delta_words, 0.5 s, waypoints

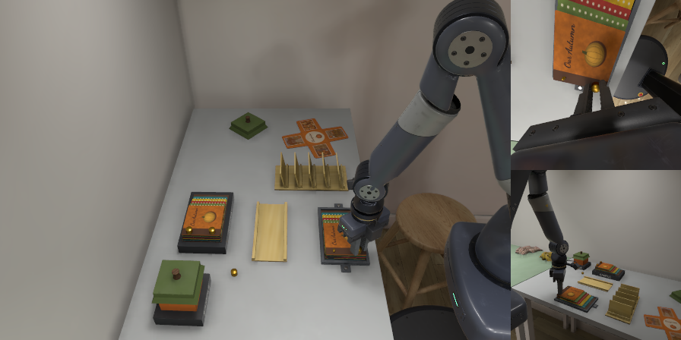R 214 819 631, 0 100 0, 88 0 47, 16. Base. Camera 869, -3 66 75, 100 5 0

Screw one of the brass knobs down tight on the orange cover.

R down 1 away 1 cw 64 close 7 B500500500
